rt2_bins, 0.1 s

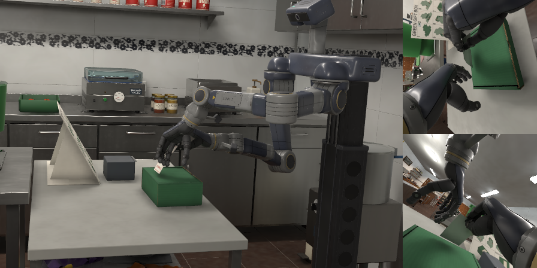R 547 2 180, 86 8 -50, 50 5 86, 0, tips 15 45 122, 21 54 126, 3 54 125, -12 46 119, -27 50 110. L 567 110 150, 18 35 -92, -55 81 20, 66, tips 15 -6 125, 21 -87 126, 4 -87 125, -13 -89 121, -27 -90 109. Base. Camera 983 1915 544, -26 -95 -16, -96 26 5

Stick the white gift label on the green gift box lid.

0 128 127 128 128 128 128 255 128 128 128 128 128 128 128 128 128 128 128 128 128 128 128 128 128 128 128 128 128 81 128 128 128 128 128 128 128 128 128 128 128 128 128 128 128 128 128 128
